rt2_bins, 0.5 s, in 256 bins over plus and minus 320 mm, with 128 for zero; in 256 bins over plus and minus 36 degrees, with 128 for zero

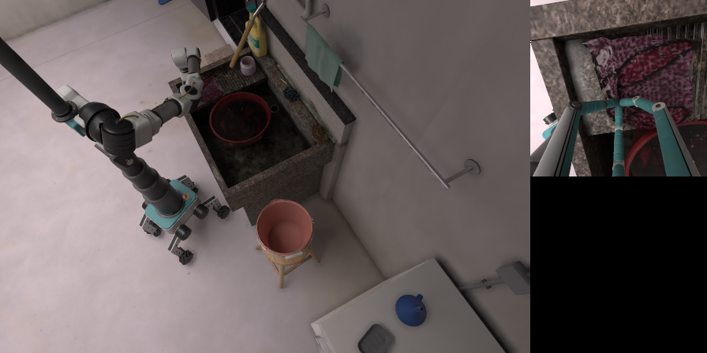R 567 140 790, 0 0 -100, 45 -89 0, 1, tips 0 -6 199, 6 4 199, -7 4 199. Base. Camera -89 -1029 2230, 29 32 -90, 60 -79 -9

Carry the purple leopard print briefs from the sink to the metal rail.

0 130 125 162 126 77 139 147 128 128 128 128 128 128 128 128 128 128 128 128
